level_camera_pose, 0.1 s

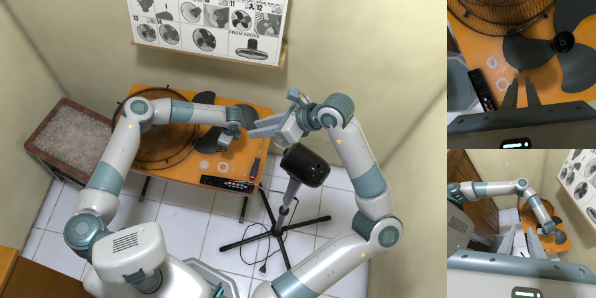R 62 1000 545, -67 71 22, 48 19 86, 31. L -33 1535 759, -11 99 5, 40 0 92, 19. Base. Camera 2259, -3 90 44, 100 3 0
R515750386433571522548519586031 L492884440489599505540500592019 B500500500

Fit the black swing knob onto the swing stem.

L491888440489599504536500593020
